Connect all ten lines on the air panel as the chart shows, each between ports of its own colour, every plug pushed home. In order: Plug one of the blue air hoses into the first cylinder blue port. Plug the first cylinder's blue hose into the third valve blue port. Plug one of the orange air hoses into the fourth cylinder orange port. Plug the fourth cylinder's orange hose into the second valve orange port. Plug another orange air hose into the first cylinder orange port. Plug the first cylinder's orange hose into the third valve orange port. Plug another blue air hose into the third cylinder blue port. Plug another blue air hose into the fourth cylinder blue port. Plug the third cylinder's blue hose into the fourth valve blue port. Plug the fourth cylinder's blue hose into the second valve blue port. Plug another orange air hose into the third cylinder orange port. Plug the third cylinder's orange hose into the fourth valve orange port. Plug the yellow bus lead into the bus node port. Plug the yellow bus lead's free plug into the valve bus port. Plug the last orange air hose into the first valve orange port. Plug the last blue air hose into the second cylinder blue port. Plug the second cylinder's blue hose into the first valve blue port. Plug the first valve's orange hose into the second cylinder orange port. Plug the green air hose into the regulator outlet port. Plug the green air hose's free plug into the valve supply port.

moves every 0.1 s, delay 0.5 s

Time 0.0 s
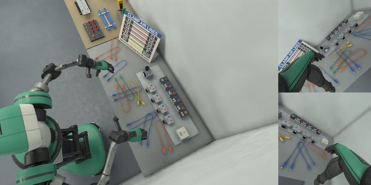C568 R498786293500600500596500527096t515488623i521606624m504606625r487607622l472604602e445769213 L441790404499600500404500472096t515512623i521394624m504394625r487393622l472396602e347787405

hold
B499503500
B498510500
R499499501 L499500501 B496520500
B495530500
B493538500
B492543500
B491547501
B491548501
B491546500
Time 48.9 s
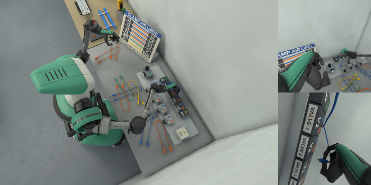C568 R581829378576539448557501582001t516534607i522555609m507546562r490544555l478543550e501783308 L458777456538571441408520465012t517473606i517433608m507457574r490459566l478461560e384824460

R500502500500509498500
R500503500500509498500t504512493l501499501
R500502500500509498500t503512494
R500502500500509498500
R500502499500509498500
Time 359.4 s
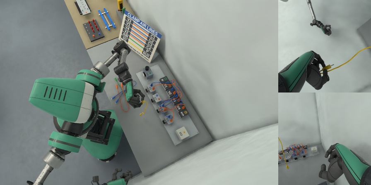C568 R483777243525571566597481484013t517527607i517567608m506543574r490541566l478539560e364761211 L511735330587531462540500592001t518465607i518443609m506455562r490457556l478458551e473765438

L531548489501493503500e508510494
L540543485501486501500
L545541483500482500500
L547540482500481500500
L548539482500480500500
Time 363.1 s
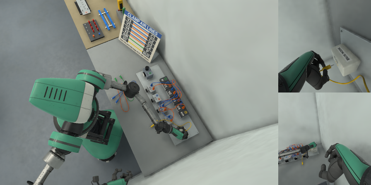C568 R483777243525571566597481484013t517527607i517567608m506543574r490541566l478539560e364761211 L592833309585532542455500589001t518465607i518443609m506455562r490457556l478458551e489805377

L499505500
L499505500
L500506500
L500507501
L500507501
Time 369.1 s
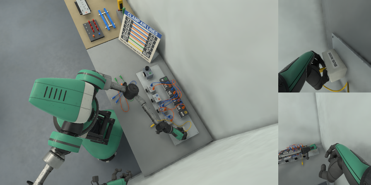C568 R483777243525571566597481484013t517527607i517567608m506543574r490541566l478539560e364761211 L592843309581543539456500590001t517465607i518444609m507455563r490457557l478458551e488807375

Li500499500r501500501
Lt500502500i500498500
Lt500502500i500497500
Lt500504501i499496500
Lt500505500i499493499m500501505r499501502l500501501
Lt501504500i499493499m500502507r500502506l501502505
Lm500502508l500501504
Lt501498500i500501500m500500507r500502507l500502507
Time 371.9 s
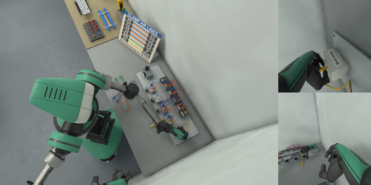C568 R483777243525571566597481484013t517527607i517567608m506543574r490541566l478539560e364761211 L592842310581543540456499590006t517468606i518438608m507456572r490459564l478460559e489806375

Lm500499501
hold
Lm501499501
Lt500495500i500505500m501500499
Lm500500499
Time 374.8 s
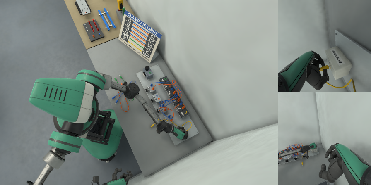C568 R483777243525571566597481484013t517527607i517567608m506543574r490541566l478539560e364761211 L593840310581543541455499589000t518464605i519443607m506455563r490458556l478458550e489806375

L499506500
L499508501
L500510501501500501500
L500511501
L499512501
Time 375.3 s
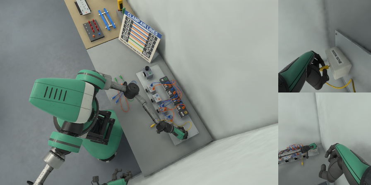C568 R483777243525571566597481484013t517527607i517567608m506543574r490541566l478539560e364761211 L593840310581543541455500589000t518464605i518443607m506455563r490458556l478458550e489806376

L499513502
L500513502
L499513502
L499514502
L500501501
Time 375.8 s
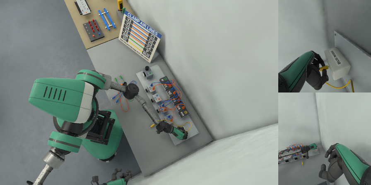C568 R483777243525571566597481484013t517527607i517567608m506543574r490541566l478539560e364761211 L592841310581542541455500589000t516464605i518443607m506455563r490458556l478458550e489806375

hold
L501501500500500500500
hold
hold
hold
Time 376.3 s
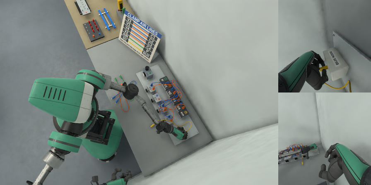C568 R482777243525571566597480484013t517527607i517567608m506543574r490541566l478539560e364761211 L592842310581543540455500590000t515464605i518443608m506455563r490458556l478458550e488807374

L499502501501500500500t501490494i502511494
Lt500499500i500501500
Lt500501500i500499500
Lt500501500i500499500
Lt500502499i500499499
Lt501503500i500498499
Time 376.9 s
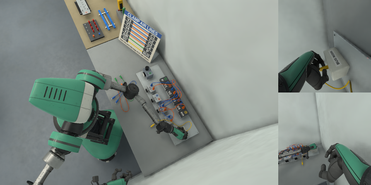C568 R483777243525571566597481484013t517527607i517567608m506543574r490541566l478539560e364761211 L592841310581543540455500589000t517464605i518443608m506455563r490458556l478458550e488807375

Lt501508500i499492499m500501504r500500503l500501503
Lt501506502i499492500m500501506r500501503
Lt500503501i499495500m500500506r500502507l501502506
Li500499500m500500506l500501503
L500498500i500501500m500500505r500500504
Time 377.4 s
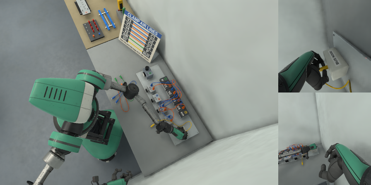C568 R483777243525571566597481484013t517527607i517567608m506543574r490541566l478539560e364761211 L592842310581543541455499590003t516466605i518440608m506455563r490458556l478458550e488807375

L499496500m500500504r500500502l500500502
L497491499r500500502
L494486497r500500502
L488480495m500500501l500500502
L482475492500500501500
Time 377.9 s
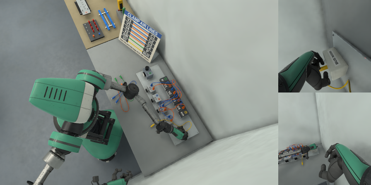C568 R483777243525571566597481484013t517527607i517567608m506543574r490541566l478539560e364761211 L592842310581543541455499589013t517473606i517432607m506456570r490460562l478460556e488807375

L476471492498500504500l501500501
L472467494496499508500l501501501
L470465500493499514500
L469463506491499520500
L468466511489499524500
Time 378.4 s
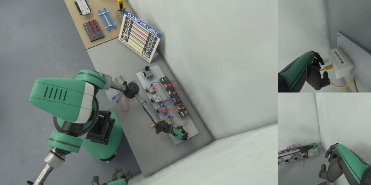C568 R483777243525571566597481484013t517527607i517567608m506543574r490541566l478539560e364761211 L590836309581543541455499590013t517472606i517433608m506456574r490460566l478460558e489806377

L466474514487499527500e504490516
L465488516487499528500
L465502518487499528500
L465516518486499529500
L466525517486499529500
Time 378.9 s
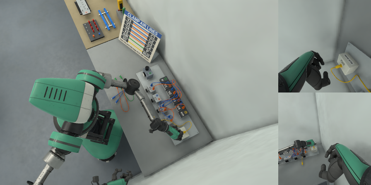C568 R483777243525571566597481484013t517527607i517567608m506543574r490541566l478539560e364761211 L575820307571560536455500589013t517472606i517433608m506456574r490460566l479461560e491804384

L468531516486498529500
R500500500 L469535516486498528500
L471537515486499528500
L472538515486499528500
L476539513487499525500
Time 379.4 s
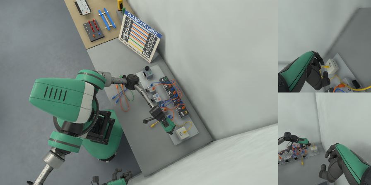C568 R483777243525571566597481484013t517527607i517567608m506543574r490541566l478539560e364761211 L555818314534593518454500589013t517472606i517433608m506456574r490460566l479461560e489804394

L481539511490499520500
L486535508493499514500
L492530504496500508500
L496523502498500504500
L499515500
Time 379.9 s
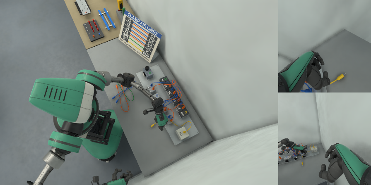C568 R483777243525571566597481484013t517527607i517567608m506543574r490541566l478539560e364761211 L537836321485599493453500588013t517472606i517433608m506456574r490460566l479461560e479816403

L500508500
L500504500
hold
hold
hold
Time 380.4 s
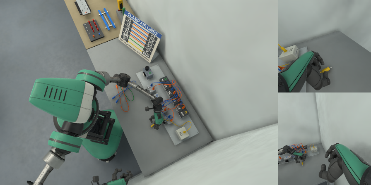C568 R483777243525571566597481484013t517527607i517567608m506543574r490541566l478539560e364761211 L530852324464591481452499588013t517472606i517433608m506456574r490460566l479461560e472823405

L500499500501500499500
L501499499502500497500
L501499499502500495500
L501499499502500495500
L501500499502500495500
L501499498502501495500
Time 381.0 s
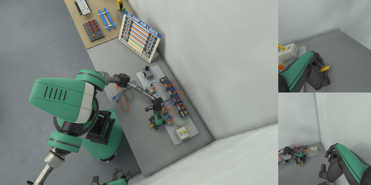C568 R483777243525571566597481484013t517527607i517567608m506543574r490541566l478539560e364761211 L530855324464591481452499588013t517472606i517433608m506456574r490460566l479461560e471823405

L500501498502501496500
L500502499
L500505500
L500505500
L500505500
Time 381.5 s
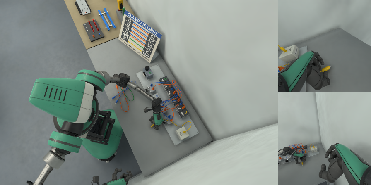C568 R483777243525571566597481484013t517527607i517567608m506543574r490541566l478539560e364761211 L531855324471594484452500588013t517472606i517433608m506456574r490460566l479461560e471823406

L500505500
L500505500
L500505500
L500504500
hold
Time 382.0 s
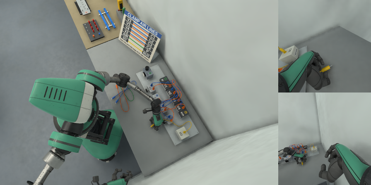C568 R483777243525571566597481484013t517527607i517567608m506543574r490541566l478539560e364761211 L531856323474596486453500588013t517472606i517433608m506456574r490460566l479461560e471823405

hold
hold
Lt501495500i501505500
hold
Li500505500
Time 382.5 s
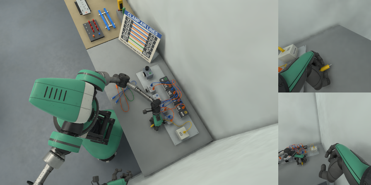C568 R483777243525571566597481484013t517527607i517567608m506543574r490541566l478539560e364761211 L531859323474596486453500588013t517472606i517433608m506456574r490460566l479461560e471824405

Li500505500
Li500505500
Lt500499500i501505500
Lt500497500i500501500
Lt500497498i501504498m500500499l500500499
Lt501489494i502511493m500500497r500500498l500500498
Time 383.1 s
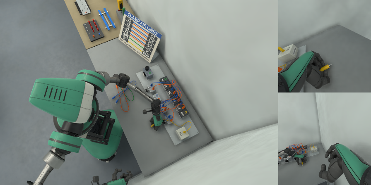C568 R483777243525571566597481484013t517527607i517567608m506543574r490541566l478539560e364761211 L531859323474596486453500588006t518468606i518438608m506456574r490460566l479461560e470824405

Lt502482489i504518488r500500497l501500497
Lt503479488i505520487m500500497r500500497
Lm500500497r500500497l501499497
Lm500500497r500500497
Lt503479487i505520486m500500497r500500497l500500498
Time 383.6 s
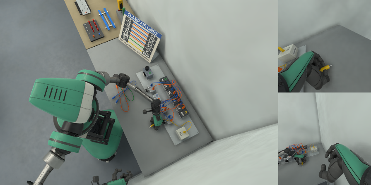C568 R483777243525571566597481484013t517527607i517567608m506543574r490541566l478539560e364761211 L531859323474596486453500588002t518466606i518442608m506456574r490460566l479461560e470824405

Lm500500497r500500497l500500498
hold
Li505520485m500500497r500499497l500499498
L500500501
hold
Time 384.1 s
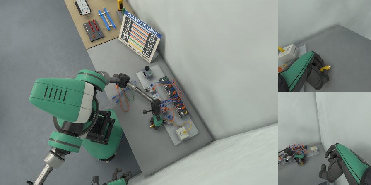C568 R483777243525571566597481484013t517527607i517567608m506543574r490541566l478539560e364761211 L531859323474596486453500588000t517465606i518443608m506456569r490460561l479460555e470824405

L500500500m500499498r499499499l500499499
hold
hold
L500497500r500498499l500499499
L500494500
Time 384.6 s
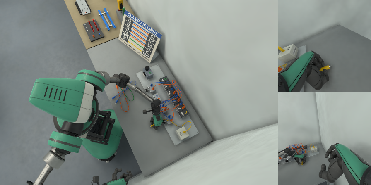C568 R483777243525571566597481484013t517527607i517567608m506543574r490541566l478539560e364761211 L531859323474596486453500588000t517465606i518443608m507456565r491459557l479460552e470824405

L502486501500500498500
L504479502502499497500
L510470504504498493500
L516465505507498488500
L524460508510497482500
L529458509513496478500
